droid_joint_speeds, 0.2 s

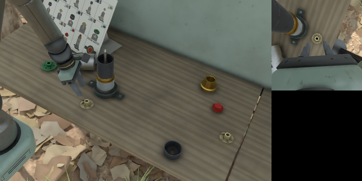R joints 15 14 11 143 -57 24 -65, 374 -98 85, 13 -32 -94, -92 -38 0, 44. Torso joints 540. Base. Camera -305 -671 967, 63 31 -71, 50 -87 6

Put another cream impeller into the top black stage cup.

[0.00, 0.01, -0.01, 0.00, -0.01, -0.01, 0.00, 0.60, 0.000, 0.000, 0.000, 0.00]
